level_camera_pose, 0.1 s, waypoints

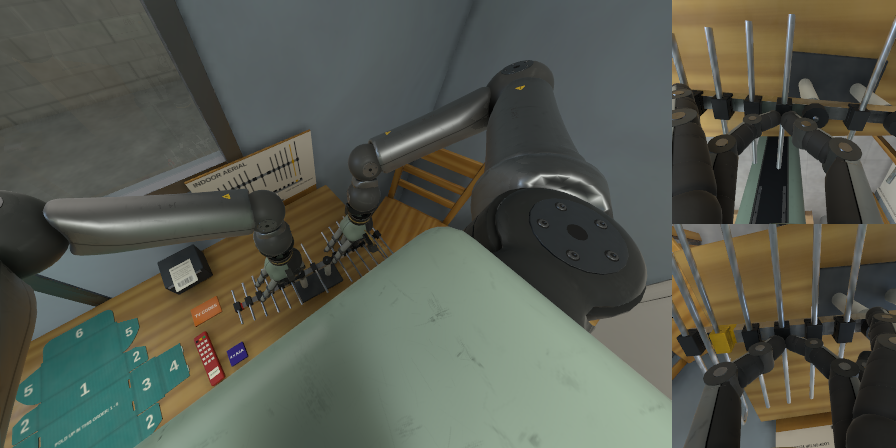R 54 630 334, -4 100 -1, -87 -4 -49, 0, tips 0 -8 144, 23 81 144, 0 9 146, -23 83 144. L -135 630 225, -3 100 -1, 87 3 50, 0, tips 0 6 144, 23 -88 141, 0 -10 146, -23 -89 140. Base. Camera 768, 0 84 54, 100 0 0
R514657334496600499413496451000t500500500i500500500m500500500r500500500 L466657306497600499587503550000t500500500i500500500m500500500r500500500 B500500500

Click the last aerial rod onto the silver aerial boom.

R514661334497600498413496451001t500516492m500472484r500505496 L466661306498600498587503549000t500483491i500498499m500530484
